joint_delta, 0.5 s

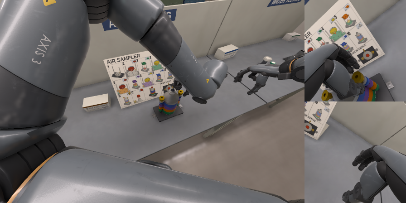R joints 82 108 -85 124 94 -42 14, 542 -344 237, 1 0 -100, 93 37 1, 65, tips 17 6 123, 27 88 125, 6 88 125, -13 41 67. L joints 128 21 -113 108 94 -73 143, 506 -67 178, 1 0 -100, -78 -62 -1, 36, tips 17 -21 123, 26 -73 125, 6 -73 125, -13 -40 67. Torso joints 719. Base. Camera 122 14 584, 57 12 -81, 20 -98 0

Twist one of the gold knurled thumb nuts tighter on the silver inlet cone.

R500500500500500500500501t500500500i500500500m500500500r500500499 L494496496500493504506492t500495500i499505500m500504500r500500499 B500500500
